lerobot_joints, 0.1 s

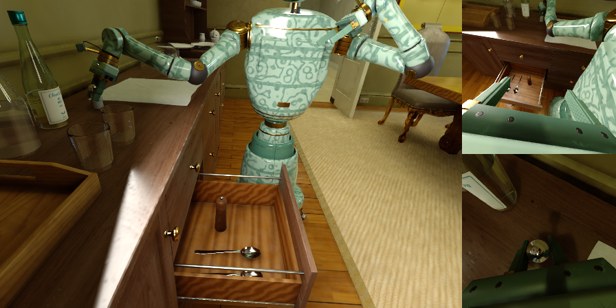R joints 72 24 63 74 116 107 -69, 479 -731 575, 39 -37 -84, -67 -74 2, 37. L joints 80 44 -26 141 -105 99 -25, 331 83 778, 15 -77 -62, -99 -7 -15, 110. Torso joints 262. Camera 1293 -225 833, -87 -1 -49, -4 100 4
{"right_j1.pos": 71.6, "right_j2.pos": 23.9, "right_j3.pos": 62.6, "right_j4.pos": 73.6, "right_j5.pos": 116.0, "right_j6.pos": 107.3, "right_j7.pos": -69.4, "right_grip.pos": 33, "left_j1.pos": 79.5, "left_j2.pos": 44.4, "left_j3.pos": -26.0, "left_j4.pos": 141.4, "left_j5.pos": -104.5, "left_j6.pos": 98.6, "left_j7.pos": -25.3, "left_grip.pos": 100, "t1.pos": 261.9}

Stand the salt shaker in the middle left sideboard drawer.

{"right_j1.pos": 72.7, "right_j2.pos": 24.1, "right_j3.pos": 61.3, "right_j4.pos": 74.2, "right_j5.pos": 114.5, "right_j6.pos": 109.4, "right_j7.pos": -70.1, "right_grip.pos": 0, "left_j1.pos": 79.4, "left_j2.pos": 44.5, "left_j3.pos": -25.8, "left_j4.pos": 141.4, "left_j5.pos": -104.4, "left_j6.pos": 98.6, "left_j7.pos": -25.4, "left_grip.pos": 100, "t1.pos": 261.9}
